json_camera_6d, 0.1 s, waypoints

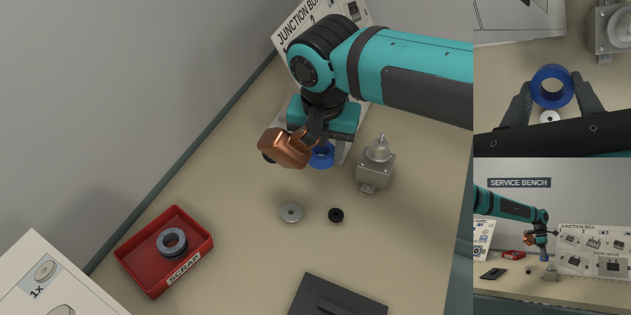R 158 -9 666, 16 59 79, 92 21 -34, 49. Camera 566, -11 -70 -71
{"arm": {"position": [0.158, -0.009, 0.666], "rotation": [0.364, -0.783, 0.504, 0.917, 0.206, -0.342], "gripper": 0.049}}

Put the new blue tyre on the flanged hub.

{"arm": {"position": [0.189, -0.063, 0.615], "rotation": [0.365, -0.781, 0.506, 0.917, 0.208, -0.340], "gripper": 0.039}}
